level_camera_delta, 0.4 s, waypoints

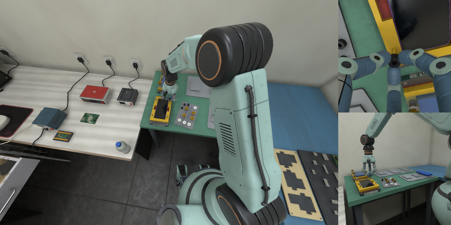R 7 611 450, 0 100 0, -57 0 82, 12, tips 0 -14 147, 12 7 147, -12 6 147. Base. Camera 1503, 0 87 49, 100 0 0

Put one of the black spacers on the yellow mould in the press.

R500512500500500500488t500503499i497497498m503498498 B500500500
